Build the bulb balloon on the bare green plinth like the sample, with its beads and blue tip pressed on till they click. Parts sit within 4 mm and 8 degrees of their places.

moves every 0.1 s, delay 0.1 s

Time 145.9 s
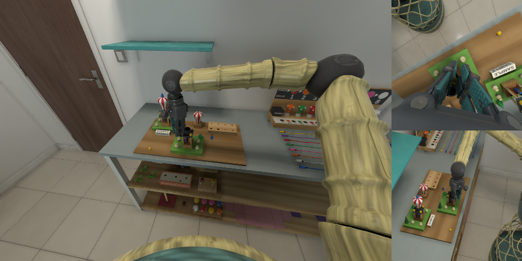C539 R480603372500600499441500580012e596533342

R500505499
R499505500
R499505500
R500505500
R500504500
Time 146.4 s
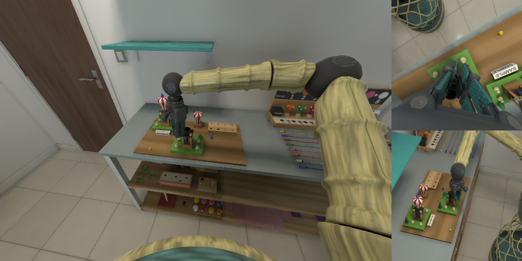C539 R480606372500600499441501581012e596534343

R500504500
R499505499
R499506499
R500508500
R500509500499500501500
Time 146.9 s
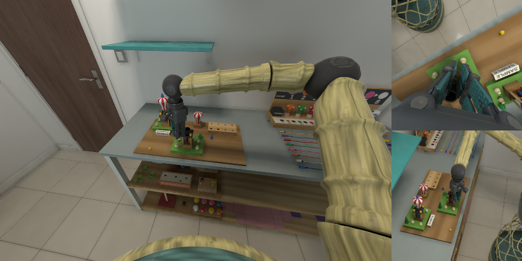C539 R480607372500600500441500581012e595534343

R500500500499500501500
hold
hold
hold
hold
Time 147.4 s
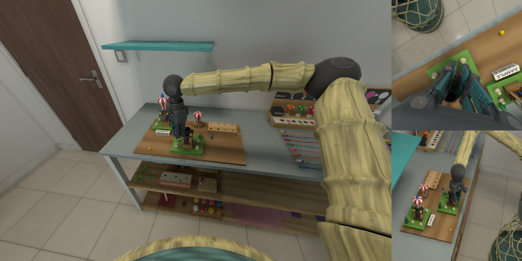C539 R480607372500600499441500581012e596535343

hold
R500500500500500500510
hold
hold
hold
R499497499
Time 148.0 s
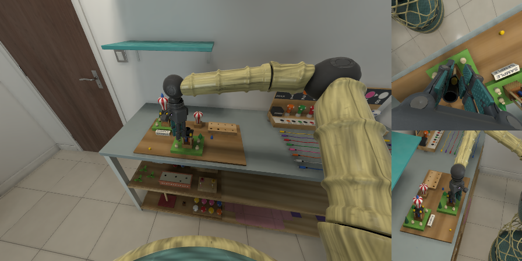C539 R480607372500600499441500581022e596535343

R499494499
R500491500
R500489500
R501491501
R502496502
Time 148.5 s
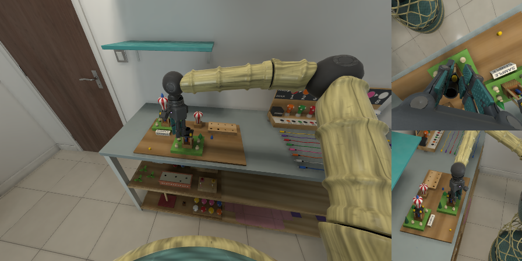C539 R480604371500600499441500581022e596533342

R502499502
hold
R500500500
R500500500500500500478
hold
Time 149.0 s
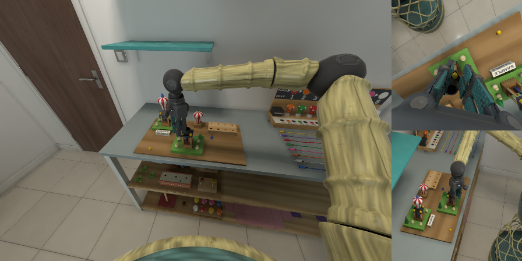C539 R481603372500600499441500581022e596533342

hold
hold
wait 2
R500501499
R500503499
R500505500
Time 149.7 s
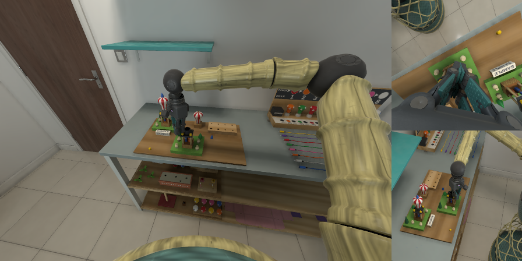C539 R481603372499600499441500581000e597533342

R500505500
R499505500
R499505500
R500507500
R500509500
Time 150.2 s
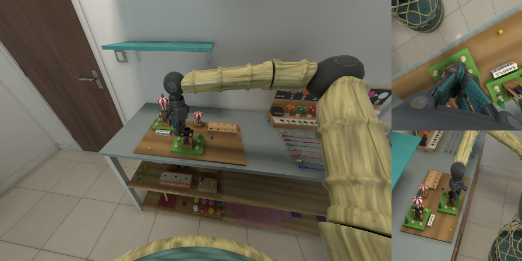C539 R481605372500600500441500581000e596534342

R500510500
R499512500
R500501501500500500500
R500500500499500500500
hold
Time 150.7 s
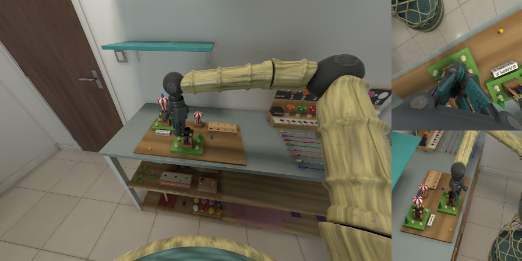C539 R481605372500600501441500581000e596533342

hold
hold
hold
R498496500
R494491500
R481493502
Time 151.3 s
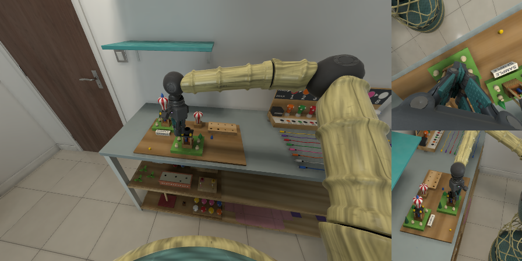C539 R481604372500600500441500581000e596533342

R467500503499500500524
R458509504
R457514505
R459518504
R460521504
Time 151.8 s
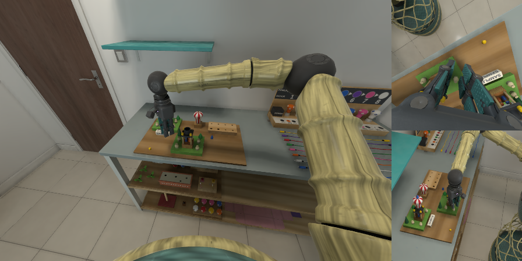C539 R464606374500600498441502581024e579533347

R461524504
R464527503
R471529503
R478530502501499501500
R487526501
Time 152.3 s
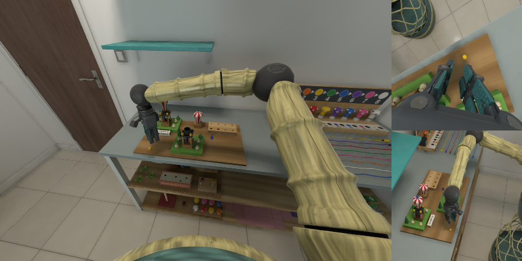C539 R444620376500600498441502581024e559541352

R495520501
R499512500
R500505500
R500501500
hold
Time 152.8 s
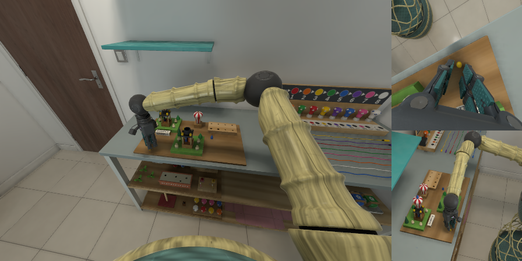C539 R440629377500600499440501580024e555546354

hold
R500504501
R500509502
R500510502
R500508501
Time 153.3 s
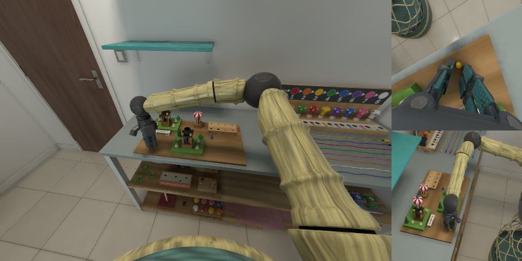C539 R440631377500600499440501580024e555547354

R500506500
R500505499
R500503499
R500501500
hold
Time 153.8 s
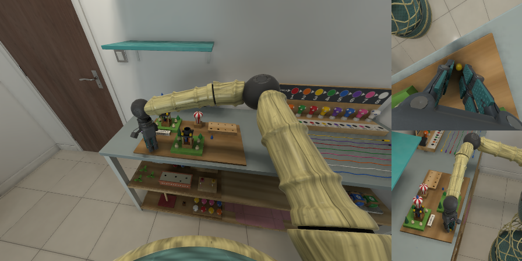C539 R440634377500600499440501580024e555549354

R500500500500501500476
hold
hold
hold
R500496500
R500489500
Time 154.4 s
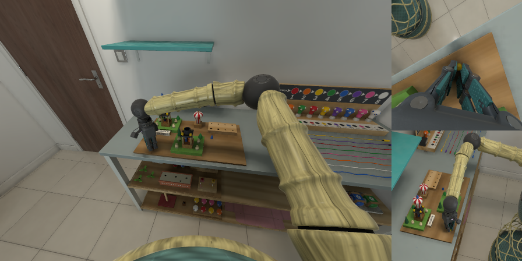C539 R440634377500600499441501581012e555549354

R503478500
R508466501
R516461502
R524461503
R531465504
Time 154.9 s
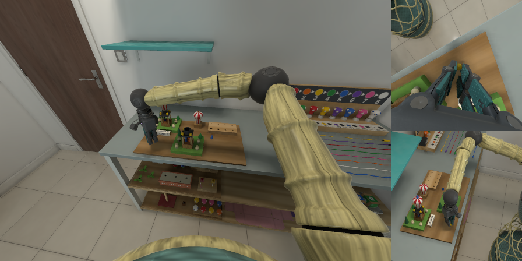C539 R444621378499600499441500581012e560542352

R536469505
R539474505
R541477505
R543480506
R544483506
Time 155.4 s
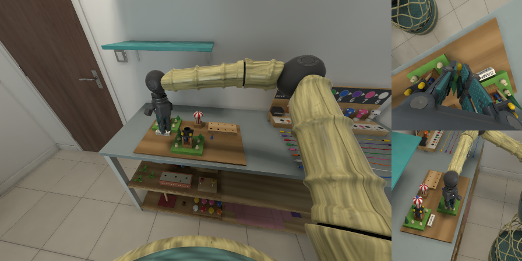C539 R464604380499600499441500581012e579534347

R545487506500500499500
R546491507e539502488
R545495507
R543500506
R533506504
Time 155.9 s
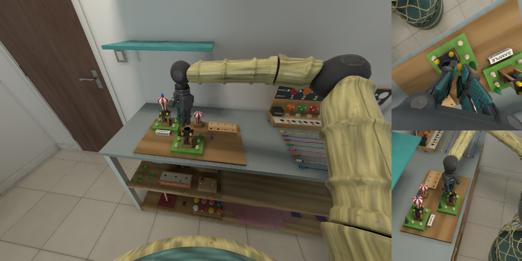C539 R489598384499600500441500581012e601533340

R519512502
R508513502
R502508501
R500503499
hold
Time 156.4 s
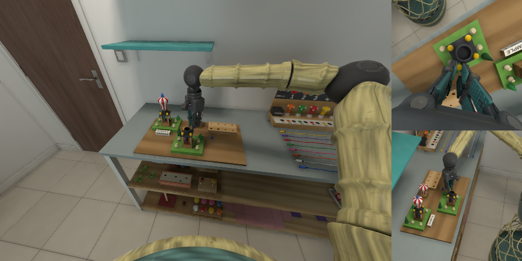C539 R499603385500600499441501581012e609536338

hold
hold
R499501500
R498503500
R498505501
R499505500
